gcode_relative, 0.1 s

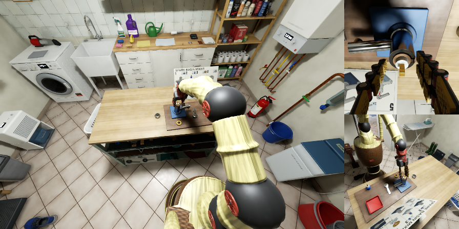R 691 278 1000, 31 13 -94, -39 92 0, 54. Camera 50 208 1736, 57 11 -81, 19 -98 0

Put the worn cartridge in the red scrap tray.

G91 G1 X-0.3 Y-0.1 Z-0.3 A0.0 B0.0 C0.0 S13.8
